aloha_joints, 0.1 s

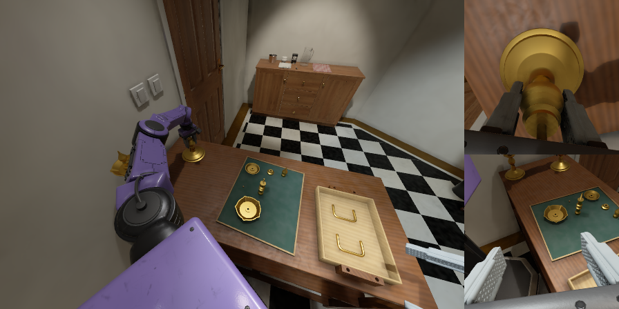R joints 145 77 41 125 -6 -71 123, 373 -141 370, -13 83 -55, 97 21 9, 94. L joints 89 75 56 39 95 81 -149, 391 748 94, 0 0 -100, -100 -9 0, 47. Torso joints 814. Base. Head 48 46. Camera 104 59 731, 47 51 -72, 74 -67 0
[1.550, 1.306, 0.984, 0.683, 1.654, 1.415, -2.600, 0.50, 2.534, 1.337, 0.723, 2.190, -0.100, -1.241, 2.148, 1.00, 0.814, 0.000, 0.000, 0.000, 0.833, 0.807]

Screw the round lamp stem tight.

[1.549, 1.305, 0.984, 0.681, 1.655, 1.415, -2.601, 0.65, 2.534, 1.337, 0.723, 2.190, -0.100, -1.241, 2.148, 1.00, 0.814, 0.000, 0.000, 0.000, 0.832, 0.807]
